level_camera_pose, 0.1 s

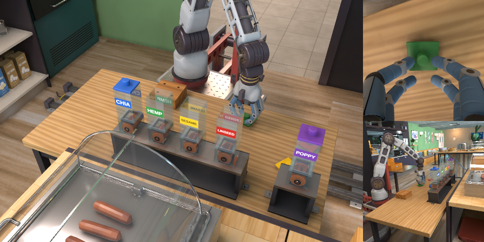R 215 827 987, 0 100 0, 78 0 -62, 27, tips 19 -22 146, 18 21 146, -18 20 146, -18 -21 146. Base. Camera 865, -1 65 76, 100 1 0
R554707497500600500578500438027t500500500i500500500m500500500r500500500 B500500500

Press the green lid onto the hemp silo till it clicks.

R554709497500600500578500438025t500502500i500499501m500499501r500501501
